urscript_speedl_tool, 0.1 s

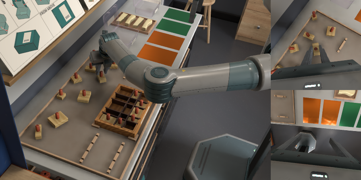R 358 692 1377, 0 100 0, 41 0 91, 128. L -90 895 1126, -15 91 40, 93 0 36, 29. Base. Camera 953, 5 66 75, 100 -8 0

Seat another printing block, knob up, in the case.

speedl(in_tool([0.000, 0.000, 0.000, 0.00, 0.00, 0.00]), a=5) # right
rq_move(0) # right
speedl(in_tool([-0.001, 0.003, 0.011, 0.00, 0.00, 0.00]), a=5) # left
rq_move(198) # left
set_base([0.000, 0.000, 0.00])
